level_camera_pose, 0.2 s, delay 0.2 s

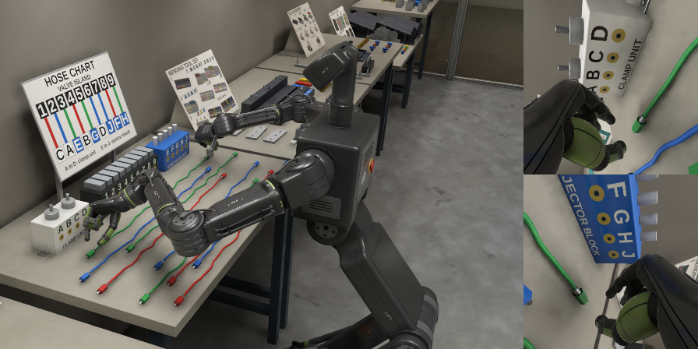R -153 897 2121, 20 75 64, -92 -9 39, 14, tips 15 26 124, 15 67 125, 6 43 75, -10 40 66, -21 39 60. L -418 900 1440, -30 74 -60, 93 9 -35, 14, tips 15 -26 124, 15 -67 125, 6 -44 74, -10 -40 66, -21 -39 59. Base. Camera 1804, 2 43 90, 100 -5 0
R462724780520575564408491539014t500500500i500500500m500500500r500500500l500500500 L396725610470574440593509465014t500500500i500500500m500500500r500500500l500500500 B500500500

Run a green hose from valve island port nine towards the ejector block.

R462725781520574564408491539014i499500500 L395725610470574440593509465014i500499500
